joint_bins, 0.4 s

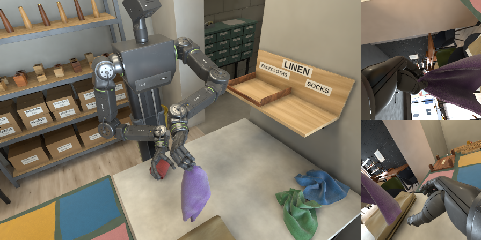R joints 0 15 -45 106 -60 -81 158, 478 -138 186, 92 12 -38, 13 -99 0, 65, tips 12 0 104, 18 78 106, 3 78 105, -10 79 102, -23 78 91. L joints 75 6 -87 79 3 -52 20, 659 -113 375, 83 22 -51, -38 89 -24, 2, tips 15 -34 103, 18 -49 105, 4 -49 105, -11 -44 102, -23 -45 91. Torso joints 846. Base. Camera 1081 -342 907, -73 36 -58, 49 87 -8

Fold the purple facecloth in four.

128 128 128 128 128 128 128 207 128 128 128 128 128 128 128 128 128 128 128 128 128 128 128 128 128 128 127 128 128 128 0 128 128 128 128 128 128 128 128 128 128 128 128 128 128 128 128 128 128 128
